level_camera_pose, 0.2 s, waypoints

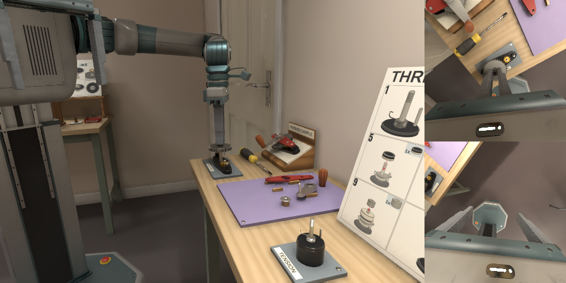R -271 3 477, 0 100 0, -65 0 -76, 128. L 17 205 780, 0 100 0, -19 0 -98, 15. Base. Camera 289, -1 26 97, 100 4 0
R432501369500600500435500424128 L504551445500600500481500402015 B500500500

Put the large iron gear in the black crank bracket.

L504552445500600500481500402000
